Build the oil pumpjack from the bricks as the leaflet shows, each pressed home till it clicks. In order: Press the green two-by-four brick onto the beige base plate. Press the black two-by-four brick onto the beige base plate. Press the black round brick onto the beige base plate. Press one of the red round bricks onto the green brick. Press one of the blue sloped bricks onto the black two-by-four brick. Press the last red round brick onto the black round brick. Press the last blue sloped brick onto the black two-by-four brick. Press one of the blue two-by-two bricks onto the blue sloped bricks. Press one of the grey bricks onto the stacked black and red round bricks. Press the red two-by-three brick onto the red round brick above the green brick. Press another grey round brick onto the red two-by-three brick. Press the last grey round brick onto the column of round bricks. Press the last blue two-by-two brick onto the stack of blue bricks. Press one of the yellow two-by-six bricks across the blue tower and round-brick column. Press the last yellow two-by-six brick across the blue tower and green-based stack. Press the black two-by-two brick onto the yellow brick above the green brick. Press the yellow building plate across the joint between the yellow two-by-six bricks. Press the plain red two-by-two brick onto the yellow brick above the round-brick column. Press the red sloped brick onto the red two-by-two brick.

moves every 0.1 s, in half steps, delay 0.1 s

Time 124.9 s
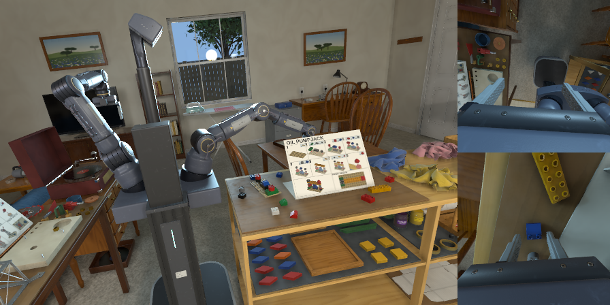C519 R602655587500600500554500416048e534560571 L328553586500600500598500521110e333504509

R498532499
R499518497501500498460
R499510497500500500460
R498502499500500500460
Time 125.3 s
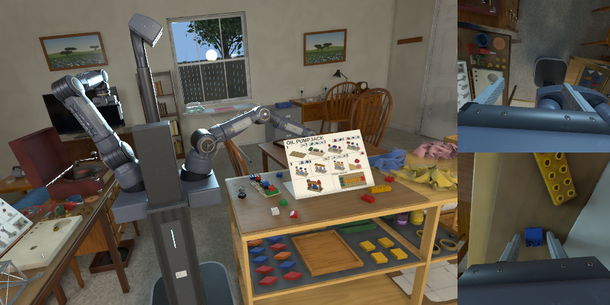C519 R602661587500600500553500415048e535564572 L328552586500600500598500521110e333504509

hold
R498496499500500500460
R499498497500500500469
R499498497
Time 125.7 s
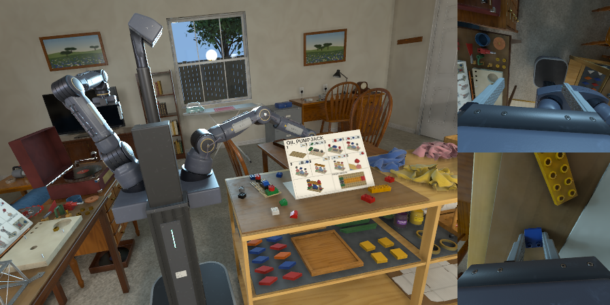C519 R602661587500600500553500415030e535565572 L328553586500600500598500521110e333504509

hold
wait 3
R498482499
R494468498
R473456494
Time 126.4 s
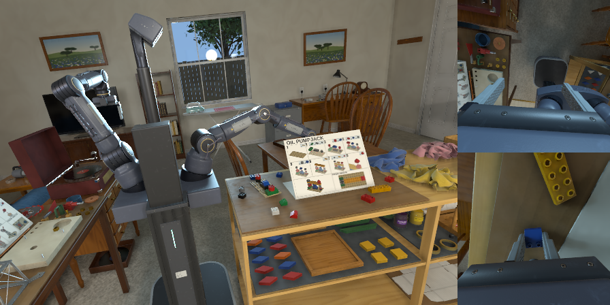C519 R602659587500600500553500415030e535564572 L328552586500600500598500521110e333504509

R443456489
R417462485500496500500
R401476482500488500500
R397484483499472502500
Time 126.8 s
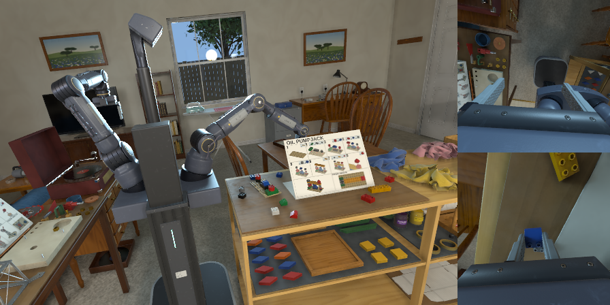C519 R589652585500600500555500417030e529548572 L328553586500600500598500521110e333504509

R405486483499458502500
R411486483499448502500
R415484482499444502500
R416484480500440500500
